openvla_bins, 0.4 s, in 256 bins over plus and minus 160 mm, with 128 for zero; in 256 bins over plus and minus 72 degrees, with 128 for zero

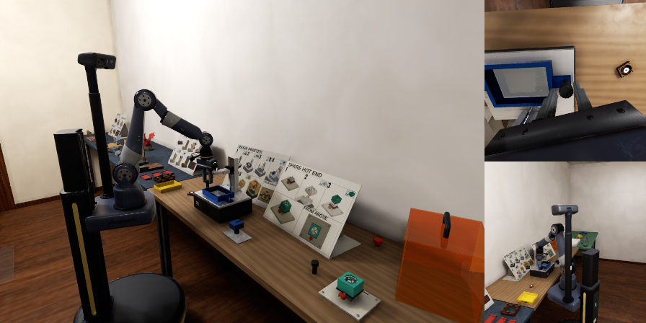R -182 100 1524, 2 96 27, -79 -16 60, 34. Base. Camera 649, -1 -96 -27

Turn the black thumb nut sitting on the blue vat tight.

128 128 128 127 40 104 79 128 128 128
